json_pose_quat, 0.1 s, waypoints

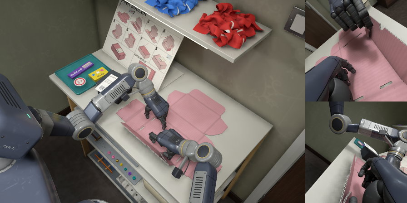R 457 -53 47, -2 37 -93, -5 93 37, 29, tips 15 17 107, 16 78 108, 6 43 74, -10 40 66, -22 39 60. L 555 57 16, 2 0 -100, -8 100 0, 49, tips 16 -3 124, 15 -92 125, 6 -43 74, -10 -40 65, -21 -40 58. Base. Camera 47 -382 925, 48 44 -76, 71 -70 4
{"right": {"position": [0.457, -0.053, 0.047], "rotation": [0.004, 0.026, -0.982, -0.190], "gripper": 0.029, "thumb": [0.015, 0.017, 0.107], "index": [0.016, 0.078, 0.108], "middle": [0.006, 0.043, 0.074], "ring": [-0.010, 0.040, 0.066], "little": [-0.022, 0.039, 0.060]}, "left": {"position": [0.555, 0.057, 0.016], "rotation": [0.008, -0.041, 0.999, 0.000], "gripper": 0.049, "thumb": [0.016, -0.003, 0.124], "index": [0.015, -0.092, 0.125], "middle": [0.006, -0.043, 0.074], "ring": [-0.010, -0.040, 0.065], "little": [-0.021, -0.040, 0.058]}, "base": [0.000, 0.000, 0.000]}

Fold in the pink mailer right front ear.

{"right": {"position": [0.485, -0.081, 0.077], "rotation": [-0.001, 0.005, -0.972, -0.236], "thumb": [0.016, 0.016, 0.107], "middle": [0.006, 0.044, 0.074], "ring": [-0.010, 0.040, 0.065], "little": [-0.021, 0.039, 0.060]}, "left": {"position": [0.552, 0.061, -0.002], "rotation": [0.001, -0.040, 0.999, 0.001], "gripper": 0.048, "thumb": [0.015, -0.004, 0.124], "index": [0.015, -0.089, 0.125], "middle": [0.006, -0.043, 0.073], "ring": [-0.010, -0.040, 0.064]}}
